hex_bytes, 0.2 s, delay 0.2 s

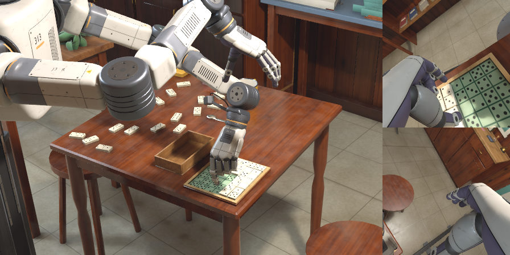R 113 609 1301, 0 100 0, 99 0 -13, 96, tips 15 -12 123, 21 106 124, 4 106 125, -13 107 122, -28 104 102. L 45 927 1368, 4 100 5, 54 -7 84, 39, tips 15 -10 124, 15 -83 126, 6 -44 74, -10 -41 66, -22 -39 59. Base. Camera 983, -2 49 87, 100 5 0

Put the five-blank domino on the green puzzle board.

8008008008008008000008008008008008008008008008008008008008008008009FD98680582180F7D7999800800800800800800800800800800800800800800800800800800
